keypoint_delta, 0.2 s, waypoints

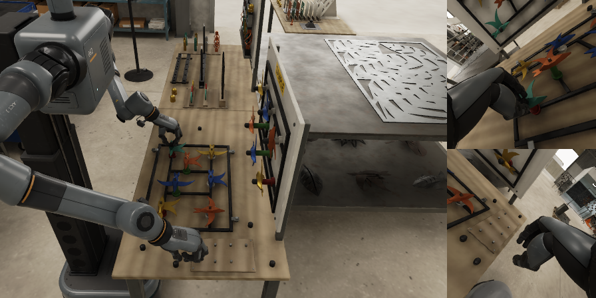R -68 781 524, 2 100 0, 98 -2 18, 26, tips 16 25 124, 25 68 125, 6 68 124, -13 40 66. L -187 835 1102, 5 100 -1, -98 5 -18, 14, tips 16 -30 124, 25 -60 125, 6 -60 124, -13 -42 57. Base. Camera 913, 2 62 79, 100 -4 0

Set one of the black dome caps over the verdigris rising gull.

R500500500495500499504500500t500500500i500500500m500500500r500500500 L500500500495501499505501501t500503500i500497500m500498500r500500499 B500500500
